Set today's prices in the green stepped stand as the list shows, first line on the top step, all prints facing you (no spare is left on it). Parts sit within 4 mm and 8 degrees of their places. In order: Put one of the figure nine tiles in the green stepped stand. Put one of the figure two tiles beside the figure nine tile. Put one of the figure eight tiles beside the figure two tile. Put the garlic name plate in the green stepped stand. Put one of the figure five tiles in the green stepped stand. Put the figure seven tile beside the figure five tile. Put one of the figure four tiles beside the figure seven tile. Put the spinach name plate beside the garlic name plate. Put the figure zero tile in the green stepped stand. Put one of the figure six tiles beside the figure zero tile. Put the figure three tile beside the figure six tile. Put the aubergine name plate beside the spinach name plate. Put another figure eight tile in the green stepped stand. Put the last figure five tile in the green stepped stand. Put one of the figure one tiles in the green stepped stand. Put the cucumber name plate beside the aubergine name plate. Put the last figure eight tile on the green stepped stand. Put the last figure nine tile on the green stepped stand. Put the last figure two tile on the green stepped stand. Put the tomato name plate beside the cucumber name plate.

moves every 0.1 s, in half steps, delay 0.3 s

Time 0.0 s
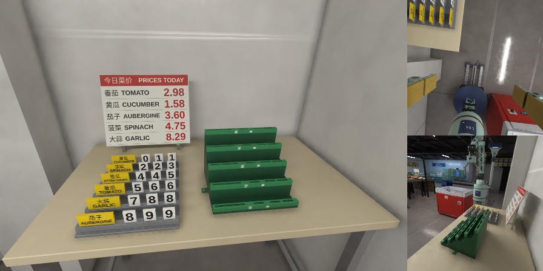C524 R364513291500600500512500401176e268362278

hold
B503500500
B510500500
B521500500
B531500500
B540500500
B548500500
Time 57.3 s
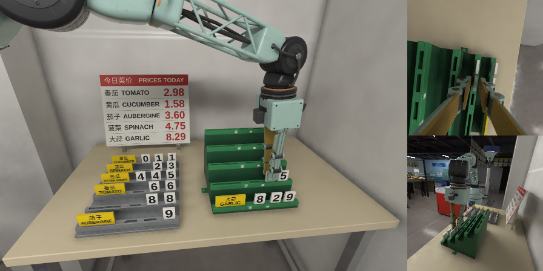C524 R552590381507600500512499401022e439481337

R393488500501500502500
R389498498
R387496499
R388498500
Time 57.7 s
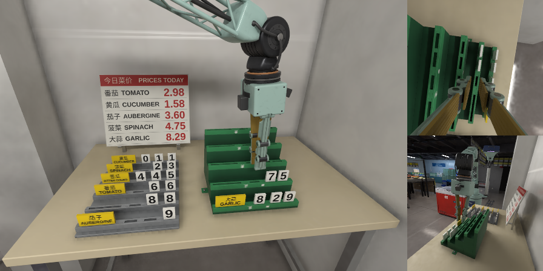C524 R538581381509600501512500401022e428462335

R391500501
R390502504
R388504509
R390510515
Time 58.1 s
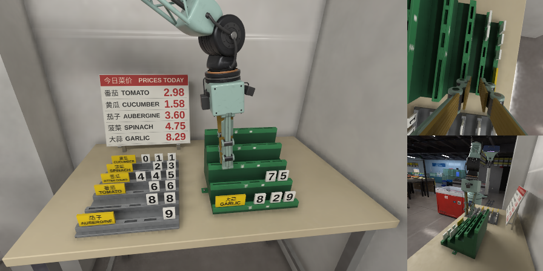C524 R514581381510599502512500401022e411443334

R391514522
R396520528
R400526535
R406536541
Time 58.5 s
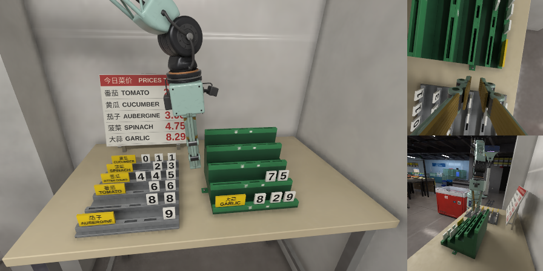C524 R489582383510600502512500401022e397431334

R417542539
R440552528
R466556517
R486548508
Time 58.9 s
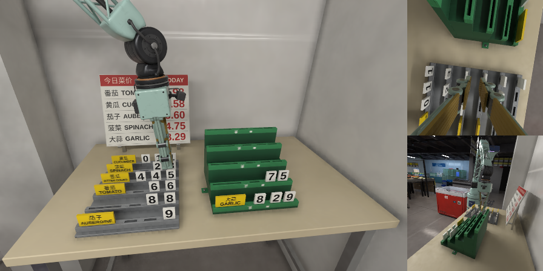C524 R467588390509600501512500401022e386426339

R495532503
R499516498
R501504497501500502500
hold
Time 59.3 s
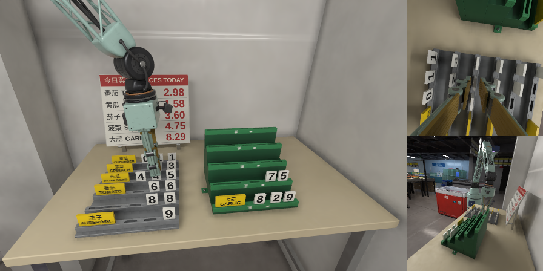C524 R458599395508600500512499401022e387429345

hold
R500500500500500500478
hold
hold
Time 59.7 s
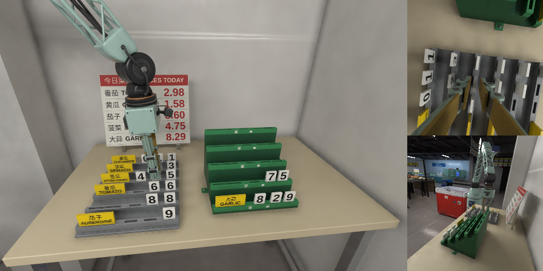C524 R457601394507600501512500401022e388430345

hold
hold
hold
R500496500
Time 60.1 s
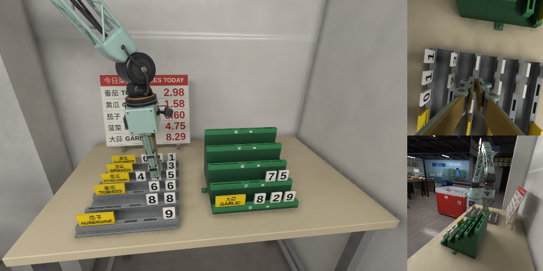C524 R457601394507600501512500401005e388430345

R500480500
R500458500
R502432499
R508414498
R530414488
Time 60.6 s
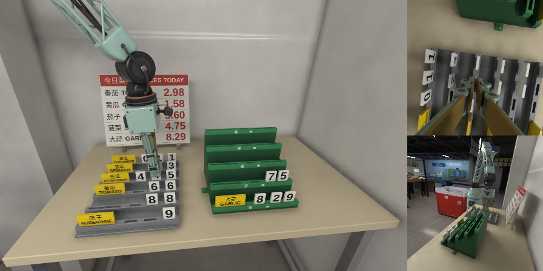C524 R458599394507600501512500401005e387429345

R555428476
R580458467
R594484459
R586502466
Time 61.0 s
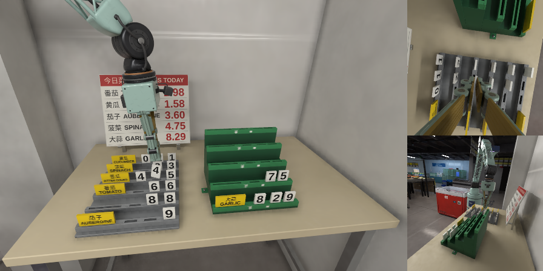C524 R460582393508600501512500401000e381422338

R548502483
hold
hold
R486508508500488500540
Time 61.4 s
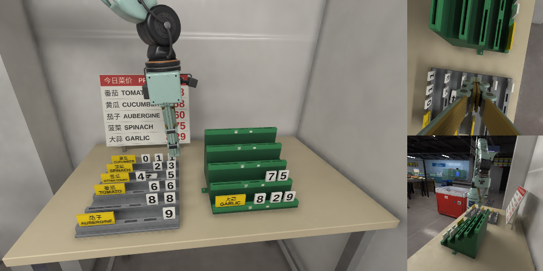C524 R478576386506600501512500401000e390426334

R472514516499476503540
R469516517498468501540
R470516516498464501540
R472514516498464501540
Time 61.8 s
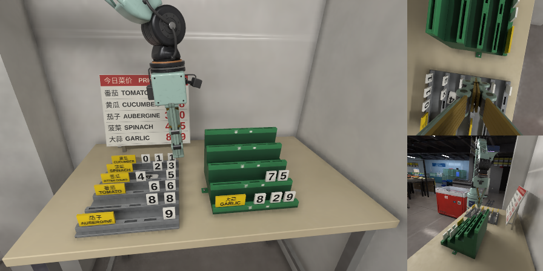C524 R478577386506600501515500401000e390426334

R474514515497464502540
R476512514497464502530
R477512513499464503500
R477510513499464503500
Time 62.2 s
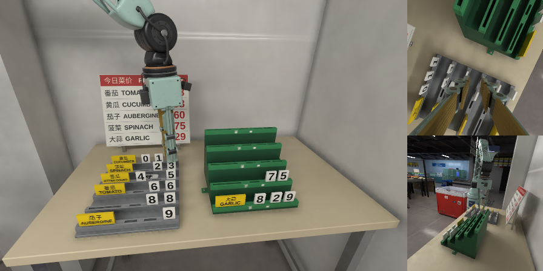C524 R472580390505600501540499408037e388426336

R477510513499464503500
R477512513499464503500
R478512510499464503500
R479512512498464501500
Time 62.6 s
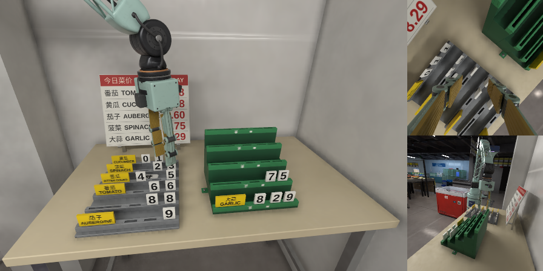C524 R466583392504600500564498424066e387426339

R479512512498464501500
R477512513501464502500
R477514513501464502500
R477518513499464503500
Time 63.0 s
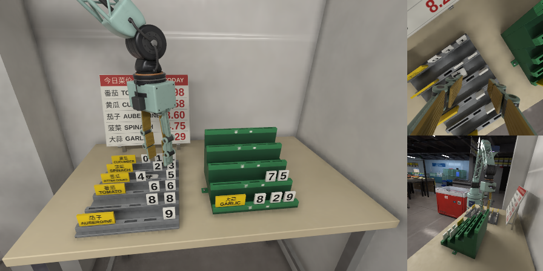C524 R462586395503600500583498445066e386426341

R479522512499464503500
R479524512499464503500
R479528512501466502500
R481540511501472502500
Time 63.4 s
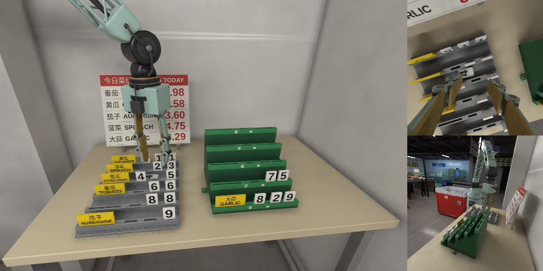C524 R456589398502600500595499470066e385427343

R482546508501478502500
R488542507500488500500
R495528503500496500500
R500514500
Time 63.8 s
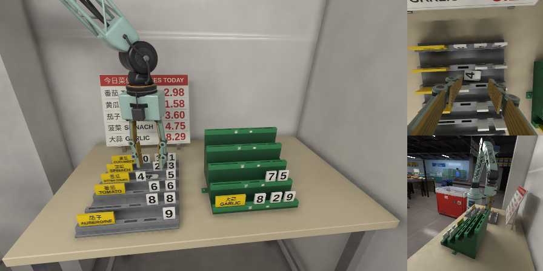C524 R452596400500600500600500496066e386429347

R502504499
hold
hold
R500500500500500500493
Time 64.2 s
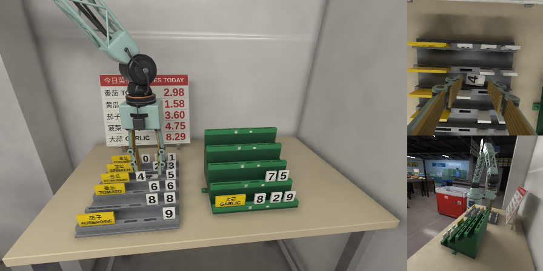C524 R450603401500600500600500502066e388432350

R500504500500502500500
R498508501500504500500
R498510501
R500510500
R500510500
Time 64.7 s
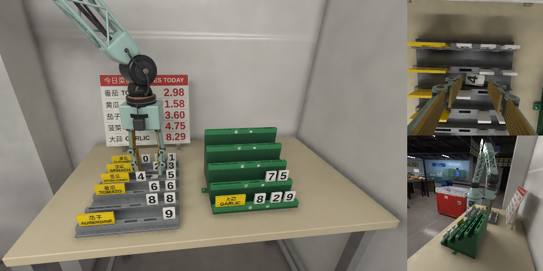C524 R451603401500600500600500500063e388432350

R500510500
R500510500
R500510500
R500510500
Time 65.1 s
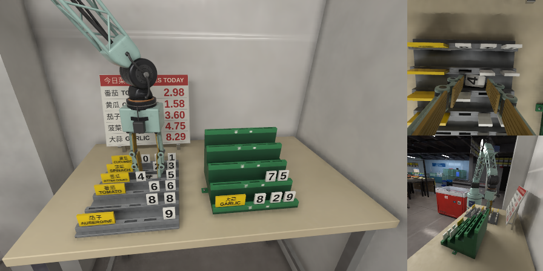C524 R450605401500600500600500500059e389434351

R500510500
R500510500
R500506500
R500504500
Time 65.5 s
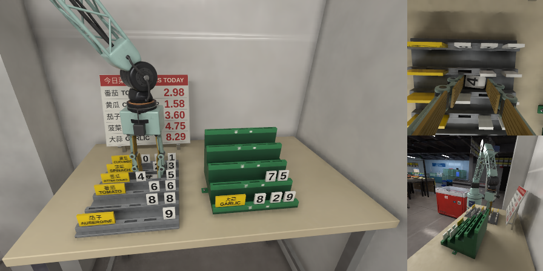C524 R450607401500600500600500500059e390435351

R500504500
R500504500
R500500500
hold
